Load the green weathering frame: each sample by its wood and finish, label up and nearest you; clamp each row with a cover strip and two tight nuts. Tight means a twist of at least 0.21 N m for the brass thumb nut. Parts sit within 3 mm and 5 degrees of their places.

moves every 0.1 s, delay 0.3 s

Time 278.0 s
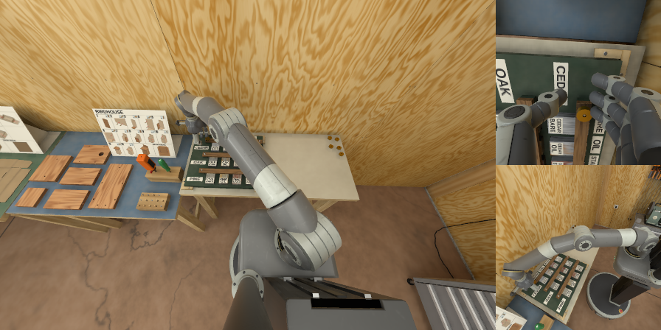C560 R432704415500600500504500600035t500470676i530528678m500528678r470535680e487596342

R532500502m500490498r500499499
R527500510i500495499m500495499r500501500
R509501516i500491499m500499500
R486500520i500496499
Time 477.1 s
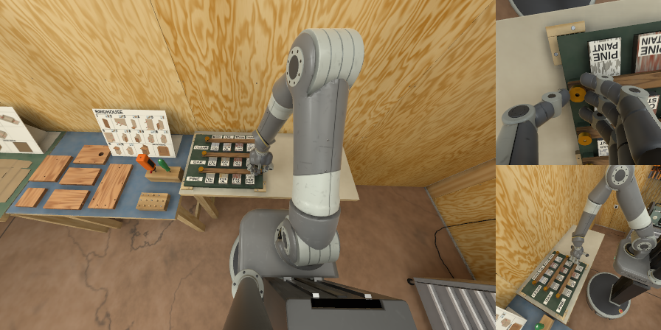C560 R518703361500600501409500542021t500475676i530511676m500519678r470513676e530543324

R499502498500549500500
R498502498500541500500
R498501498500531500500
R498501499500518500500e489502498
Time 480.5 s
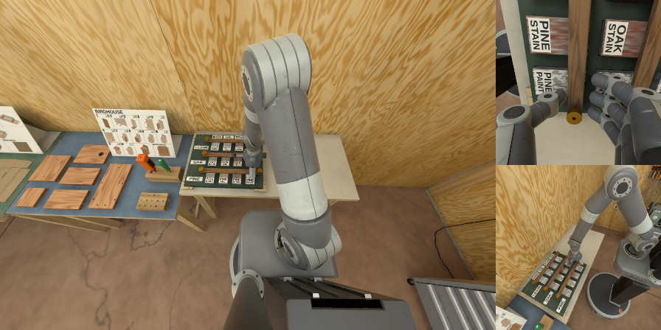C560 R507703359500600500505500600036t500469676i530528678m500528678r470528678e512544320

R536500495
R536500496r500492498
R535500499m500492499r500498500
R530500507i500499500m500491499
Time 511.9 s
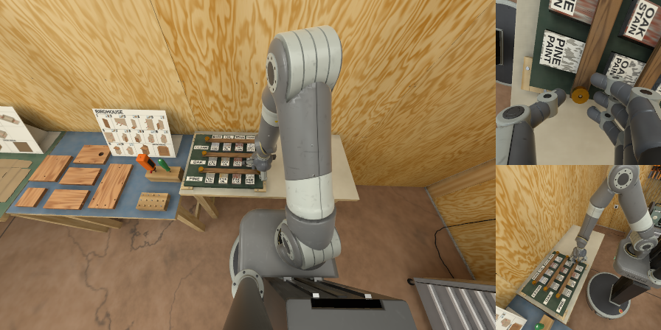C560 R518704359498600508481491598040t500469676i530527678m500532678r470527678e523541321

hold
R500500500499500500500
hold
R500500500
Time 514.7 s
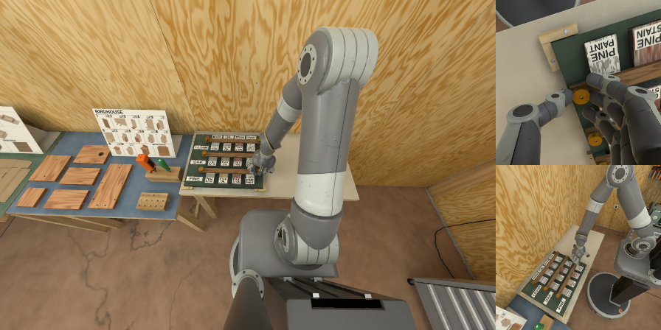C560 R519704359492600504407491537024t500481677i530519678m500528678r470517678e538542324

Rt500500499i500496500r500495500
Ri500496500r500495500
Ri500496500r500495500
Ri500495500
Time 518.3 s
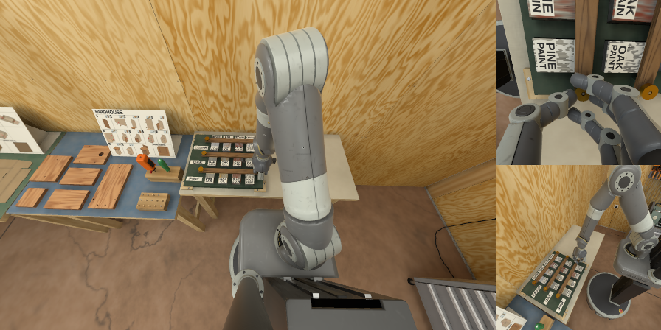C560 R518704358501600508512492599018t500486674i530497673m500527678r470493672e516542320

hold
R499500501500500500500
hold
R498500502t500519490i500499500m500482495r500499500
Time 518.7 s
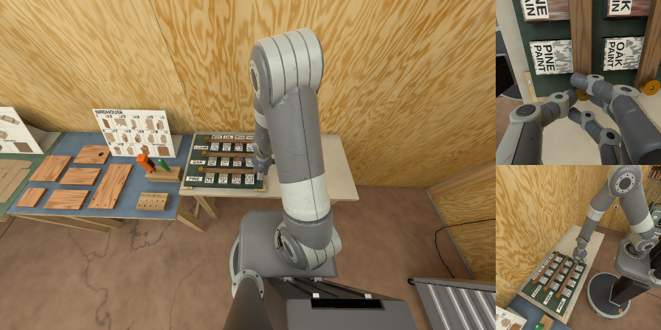C560 R519704358502600508514492599017t500487674i530497673m500528678r470493672e515542320

Rm500481494
R500500500500500500500
Rt500518491
Ri500499500m500479494r500499500
hold
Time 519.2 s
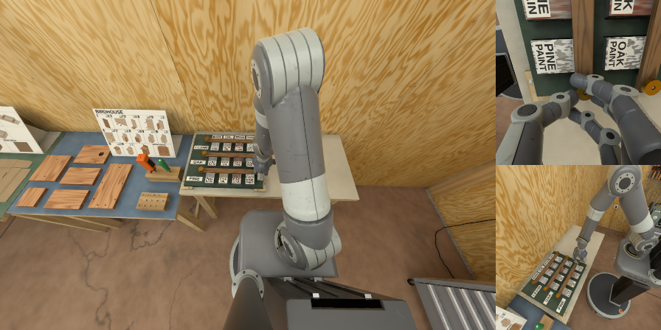C560 R519704357502600508514492599016t500489673i530497672m500529679r470493672e516542319

hold
R500500500500500500500
hold
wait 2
R498500502t500510496m500486497
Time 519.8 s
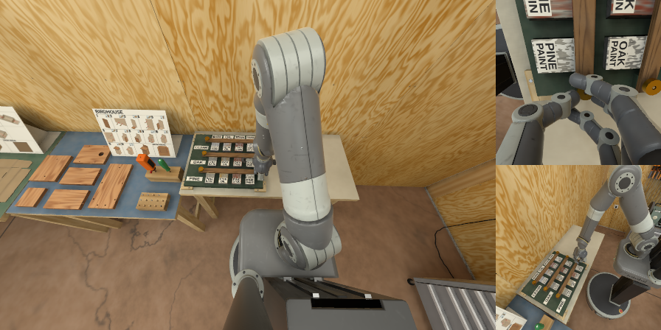C560 R520704356502600508513491599015t500491673i530496672m500530679r470492672e517542319

R494499506500502501500t500502499m500497500
R492498509t500499500i500501500m500501500r500501500
R492498509t500499499i500503500m500503500r500503500
Rt500500498i500505500m500505499r500505500
R495500505501501500500t500498499i500511502m500507500r500511502
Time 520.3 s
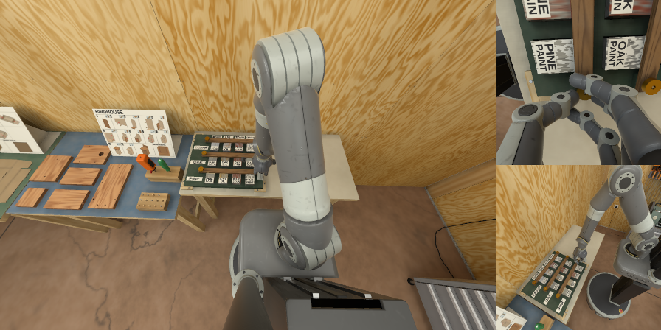C560 R519704358501600508515492599020t500487675i530496672m500530679r470492672e516542320

Rt500489499i500518503m500511499r500524503
Rt500486500i500520504m500507500r500522504
Rt500485500i500521504m500502500r500520504
Rt500493501i500515503m500496500r500515503
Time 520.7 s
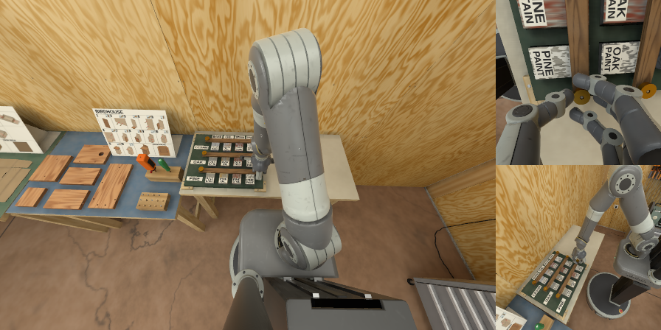C560 R517704359501600508515491598034t500479675i530506674m500537679r470503674e515542319

Rt500499501m500494500r500511502
Rm500493500
R501499501498500500500t500502500m500492499
R502498503494500501500i500501500m500493499
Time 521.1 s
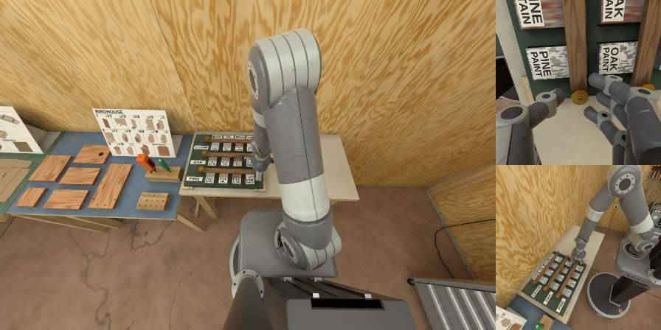C560 R517704359501600509515491598047t500467676i530526678m500537679r470525678e515542319

R502498503492500501500t500501500
R502499502495500501500
hold
hold
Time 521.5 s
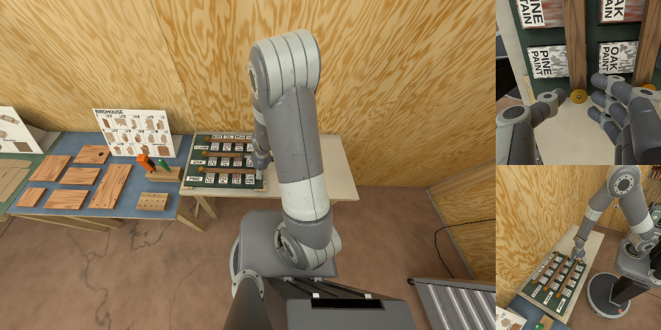C560 R518703360500600502516498599037t500469676i530527678m500529678r470528678e515543320

R500500500500493500500
R500500500500484500500
R501500499500472500500
R501500499500462500500
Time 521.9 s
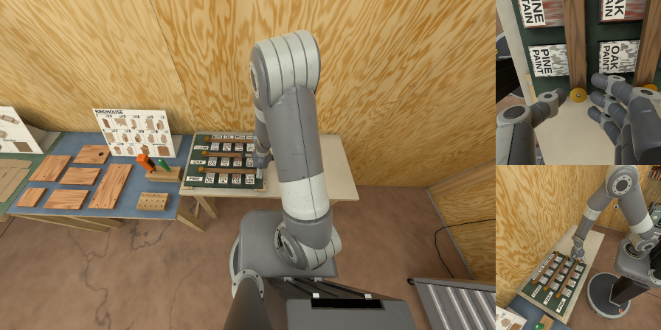C560 R518703360500600500511500599036t500470676i530528678m500529678r470528678e516543321

R501500500500454500500
R500500500500450500500
R501500500502452502500
R502501499503457504500
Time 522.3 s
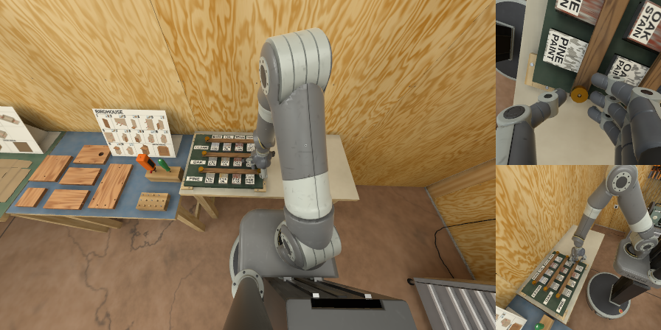C560 R518703359500600500457500590036t500470676i530528678m500529678r470528678e522543322

R503502499503467504500
R502502500503478505500
R501501500501489503500
R501500500500497501500
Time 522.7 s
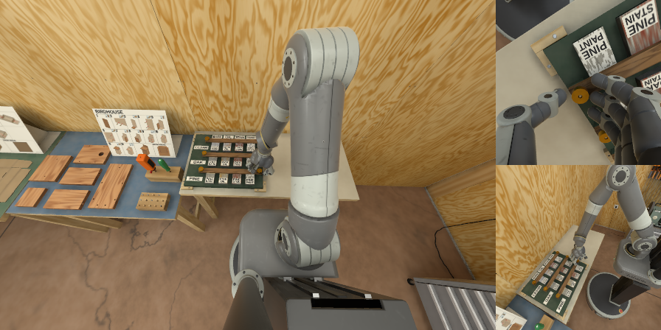C560 R519704359494600503410493543036t500470676i530528678m500529678r470528678e533542324

hold
hold
Rt500504500i500496500m500497500r500496500
Rt500505500i500495500m500496500r500495500
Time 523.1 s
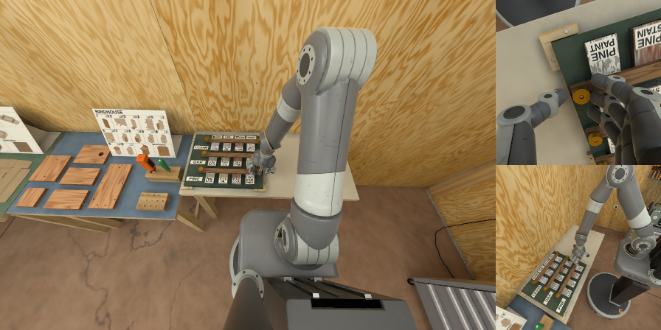C560 R519704359492600503407491537036t500470676i530528678m500529678r470528678e538543325

Rm500496500r500495500
Rt500505500i500495500m500501500r500495500
Rt500505500i500495500r500495500
Rt500505500r500495500
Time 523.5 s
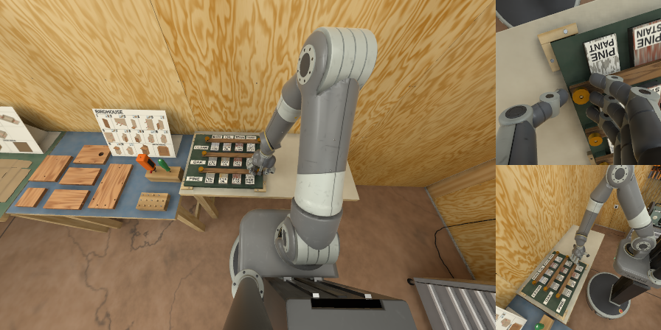C560 R519704359492600503408491537029t500474676i530523678m500526678r470523678e538543325

Rt500505500i500495500r500495500
Rt500505500i500495500r500495500
Rt500505500i500495500r500495500
Rt500499500i500495500r500495500
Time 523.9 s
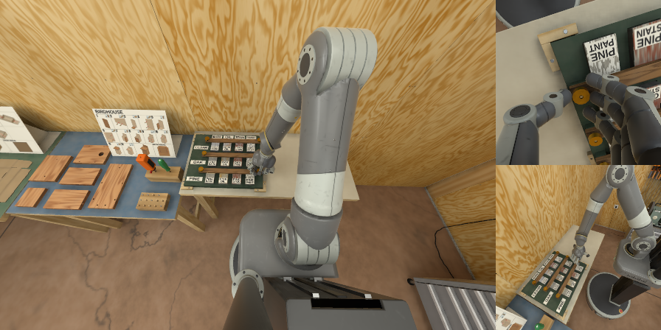C560 R519704359492600503408491537026t500479676i530518678m500528678r470517678e538543325

Rt500499500i500495500r500495500
Ri500495500r500495500
Ri500495500r500494500
Rt500501500i500498500r500499500
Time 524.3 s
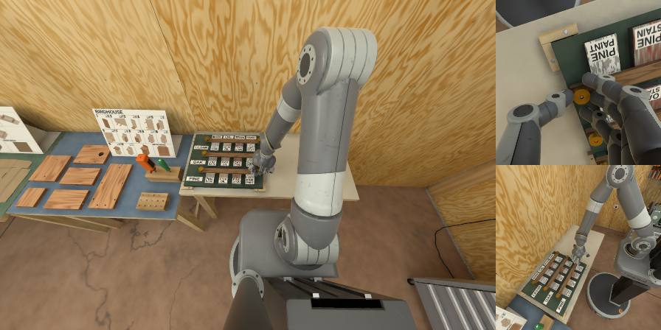C560 R519704359492600503408491537025t500480676i530513678m500528678r470512678e538543325

Rt500510496i500497498m500495499r500496498
Rt500519492i500493496m500490498r500493496
Rt500525488i500489495m500487496r500489494
Rm500487496
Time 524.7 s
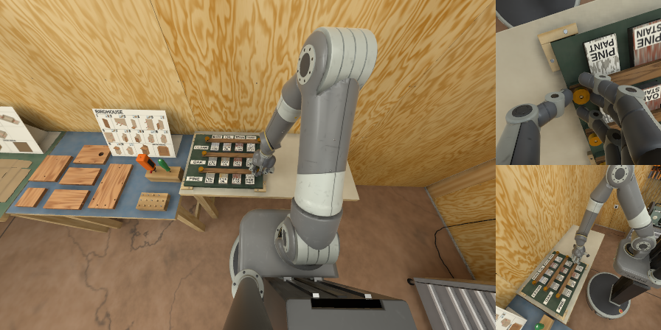C560 R519704359492600503408491537024t500480676i530509678m500528678r470508678e538543325

R498499500500501500500m500485496r500494498
R497499500500506500500t500520490m500483495
R497499500500513500500
R497499500500518500500i500499500
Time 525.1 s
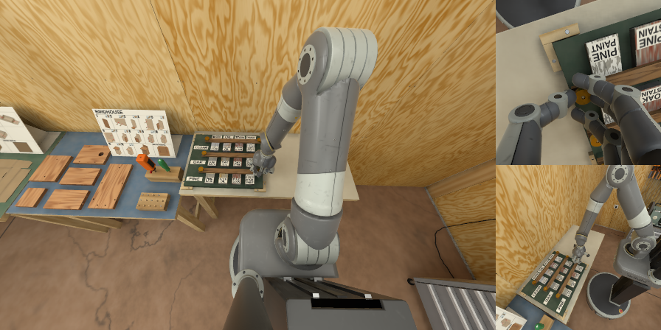C560 R519704359492600503408492538020t500485674i530499673m500528678r470498673e538543325

R497499500501521500500
R497499500501522500500m500482495
R497499501500522500500t500520491
R496499501500521500500
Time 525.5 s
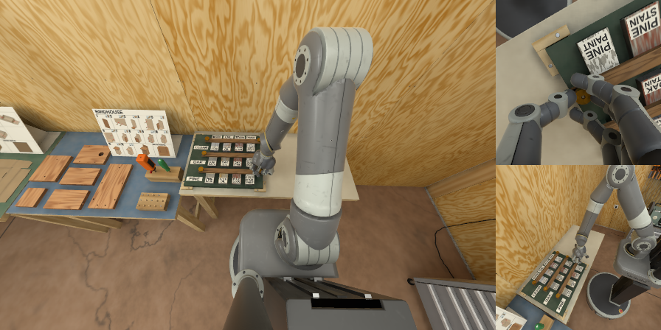C560 R519704359493600505420491559021t500485674i530497673m500529678r470497673e534542324

R495499500500520500500m500481494
R494499500500520500500
R494499501500519500500
R494499501501518500500
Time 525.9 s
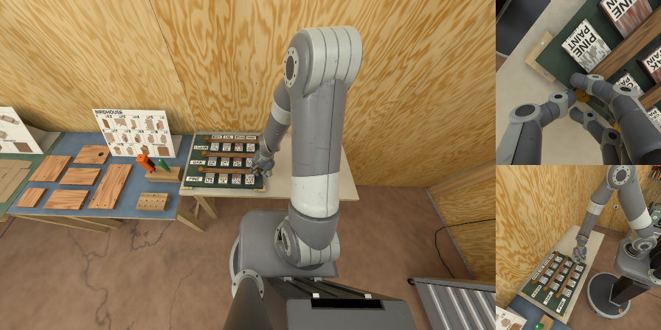C560 R519704359495600507445492583020t500486674i530497673m500528678r470496673e529542323

R494499502501518500500
R496499503501517500500
R497499503500515500500
R498499503500510500500
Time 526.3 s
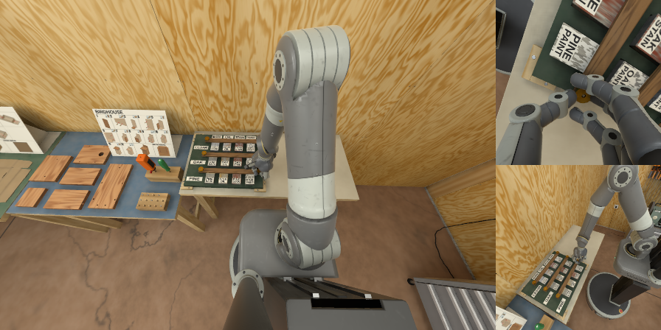C560 R519704358497600508467492594020t500486674i530497673m500529678r470496673e525541322

Rt500519491
hold
hold
R498500504501506500500
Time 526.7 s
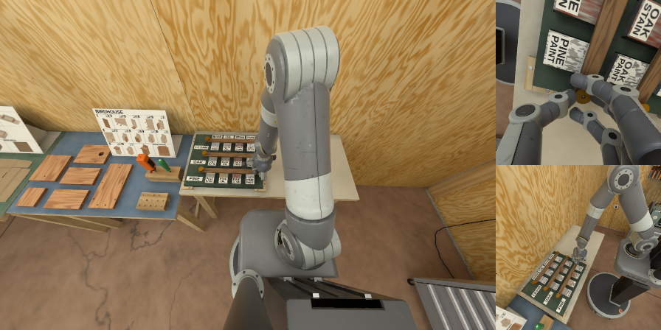C560 R518704358498600508480492598020t500486674i530497673m500529678r470496673e522542321

R498500504501512500500
R498499504501516500500
R497499504501517500500
R496499504501517500500
R496499505501515500500
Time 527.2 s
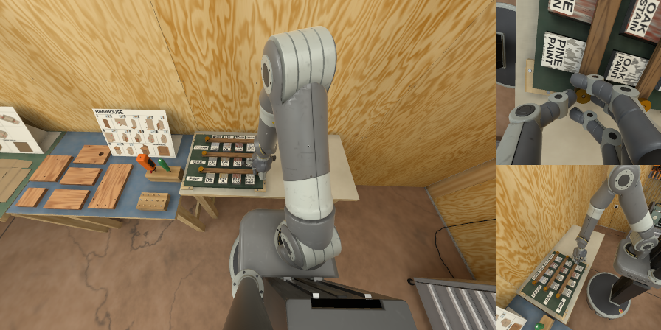C560 R518704358499600508491492599020t500486674i530497673m500529678r470496673e519542320

R496499505501509500500
hold
hold
R499500501500500500500m500482494
